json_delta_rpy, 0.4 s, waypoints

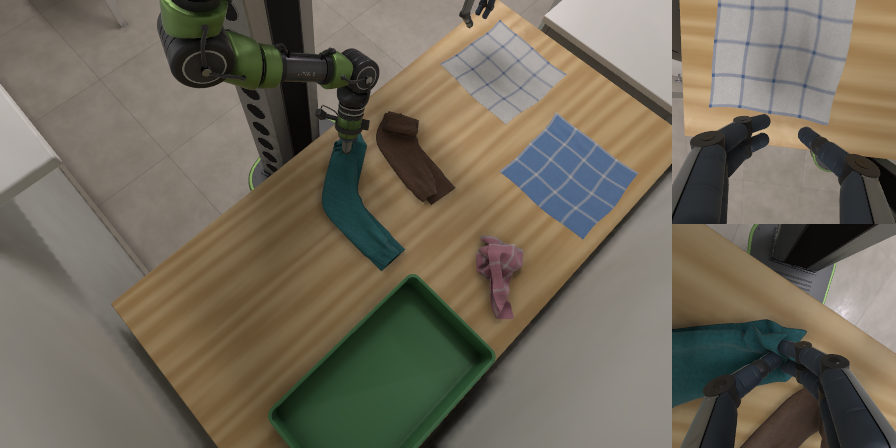R 190 -112 807, -7 19 -98, -31 93 20, 0, tips 0 -10 144, 12 2 146, -12 2 146. L 320 331 904, 21 2 -98, -28 -96 -8, 30, tips 0 24 145, 12 -23 146, -12 -23 146. Base. Camera 441 -624 1750, -16 29 -94, 86 51 1

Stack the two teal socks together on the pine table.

{"right": {"position": {"x": -0.4, "y": -0.5, "z": 10.5}, "rotation": {"roll": 14.8, "pitch": 4.8, "yaw": 0.7}, "thumb": {"thumb_x": 0.0, "thumb_y": 22.8, "thumb_z": -12.3}, "index": {"index_x": 0.0, "index_y": -16.5, "index_z": -9.7}, "middle": {"middle_x": 0.0, "middle_y": -19.3, "middle_z": -10.8}}, "left": {"position": {"x": 0.0, "y": 0.1, "z": -0.2}, "thumb": {"thumb_x": 0.0, "thumb_y": -0.3, "thumb_z": -0.1}, "index": {"index_x": 0.0, "index_y": 0.2, "index_z": -0.1}, "middle": {"middle_x": 0.0, "middle_y": -0.3, "middle_z": 0.1}}}
